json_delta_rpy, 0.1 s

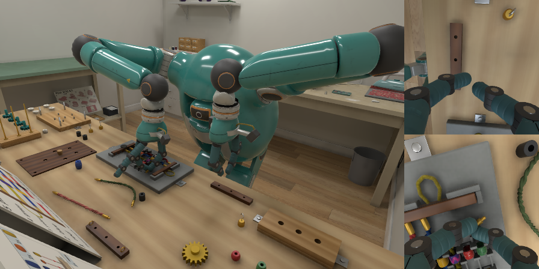R 433 30 33, 11 -2 -99, 97 -21 11, 40, tips 0 -2 141, 12 104 128, -12 6 144. L 381 243 94, -7 0 -100, 100 0 -7, 48, tips 0 9 145, 12 -9 146, -12 -103 128. Base. Camera 851 517 434, -73 -54 -42, -60 80 4

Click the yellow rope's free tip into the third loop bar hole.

{"right": {"position": {"x": -2.8, "y": -0.3, "z": -0.3}, "rotation": {"roll": 0.1, "pitch": -0.1, "yaw": 6.2}, "grip": 0.20}}
